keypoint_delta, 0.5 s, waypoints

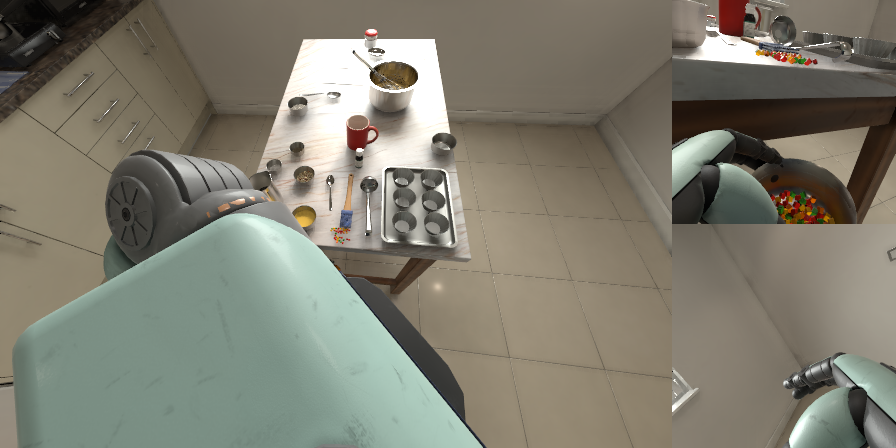R 337 20 269, -13 25 96, 99 8 11, 81, tips 13 -10 103, 18 89 104, 3 90 105. L -63 706 183, 78 60 -18, -22 -1 -98, 76, tips 13 7 104, 18 -84 105, 3 -80 106. Head 52 60. Camera 1416, -4 89 46, 100 5 0

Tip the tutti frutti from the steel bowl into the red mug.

R500500500 L504502505505500516497499487t501479503i500517501m500507500 E500500
